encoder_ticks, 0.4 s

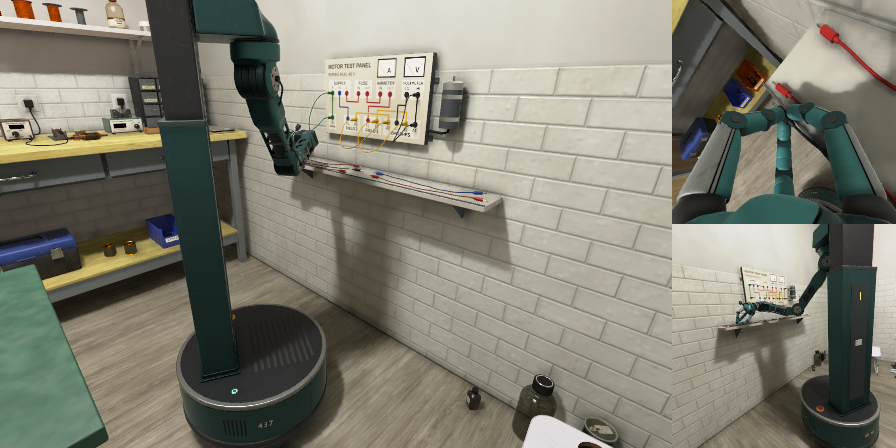R joints -58 30 78 77 -61 96, 250 601 829, -18 75 -64, 48 -50 -72, 7, tips 0 -8 150, 11 7 152, -11 7 152. Torso joints 518. Base. Camera -40 -1054 1133, 30 88 -37, 95 -32 1
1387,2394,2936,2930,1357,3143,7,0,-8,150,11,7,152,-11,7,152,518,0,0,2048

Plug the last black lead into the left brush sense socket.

1330,2359,3186,2651,1390,3265,0,0,-6,149,-1,2,146,0,2,146,518,0,0,2048
